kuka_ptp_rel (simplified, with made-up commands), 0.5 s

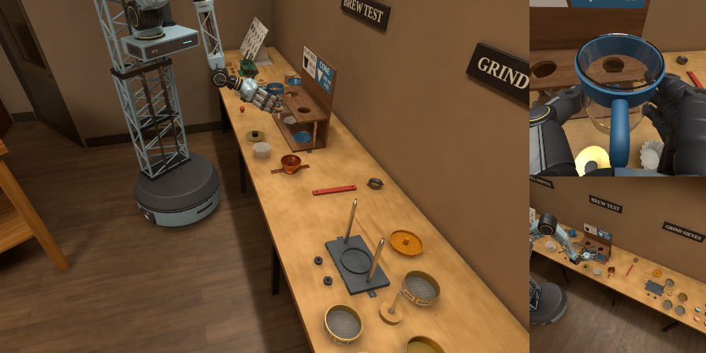R joints 3 53 3 119 -50 -56 95, 770 179 1046, 62 65 -44, 72 -69 1, 90, tips 0 -59 176, 30 47 178, 0 55 178, -30 54 178. Torso joints 709. Base. Camera 1692 -919 1738, -52 58 -63, 75 67 0

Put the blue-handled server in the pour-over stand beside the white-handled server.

PTP_REL {A1 1.66, A2 11.39, A3 -1.63, A4 -11.58, A5 -12.94, A6 -2.02, A7 2.76}
GRIP(75.2)
